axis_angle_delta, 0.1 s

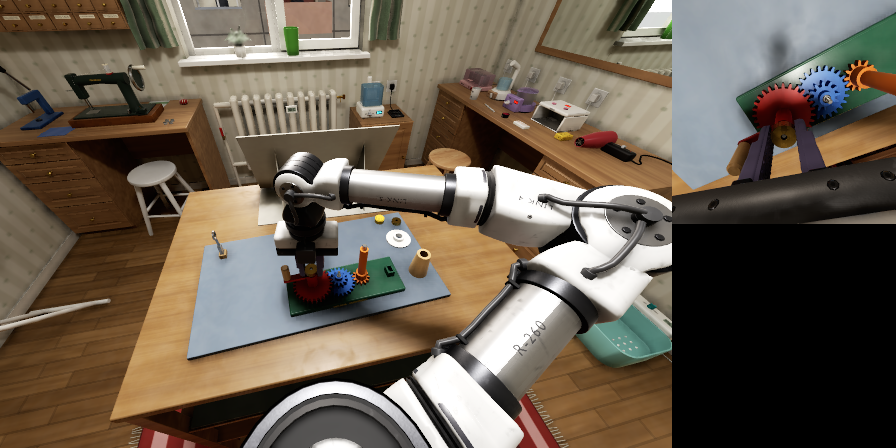R 567 52 104, 0 0 -100, 0 -100 0, 25. Base. Head 0 44. Camera 252 0 543, 72 0 -70, 0 -100 0

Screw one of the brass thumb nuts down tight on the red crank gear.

position: 0.1 0.0 0.1; rotation: 0.00 -0.02 -1.00 26.0; gripper: 0.0
base: 0.0 0.0 0.0
